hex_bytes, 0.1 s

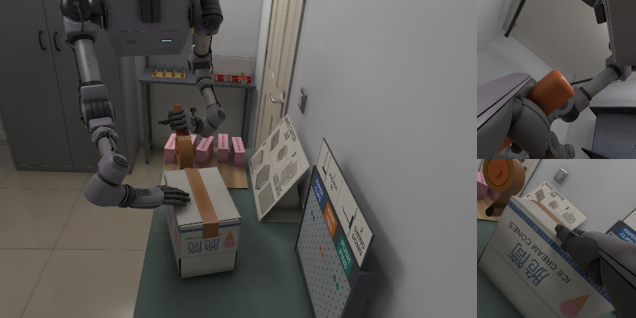R -185 778 881, 25 96 15, 80 -29 53, 27, tips 56 103 74, 30 140 101, 5 150 105, -20 143 100, -44 122 86. L -239 660 1293, -95 0 -31, -22 73 64, 6, tips 15 -10 124, 20 -34 77, 5 -29 77, -10 -24 73, -24 -26 76. Base. Camera 1803, 4 53 84, 100 -8 0

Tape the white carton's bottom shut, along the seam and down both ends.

7F18337AA800800800D798008008008008008008007F080E8028167E8800800800800800800800800800EEC800800800800800800800800800800800800800800800800800800
